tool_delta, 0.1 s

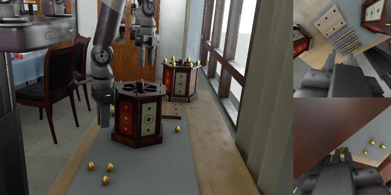R -124 369 805, 1 100 -1, 45 -1 -89, 17. L 8 239 1149, -1 100 0, -75 -1 -66, 40. Base. Camera 471, 1 32 95, 100 -4 0

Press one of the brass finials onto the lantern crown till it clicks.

R503464456501499500492 L500499500500500500500 B500500500
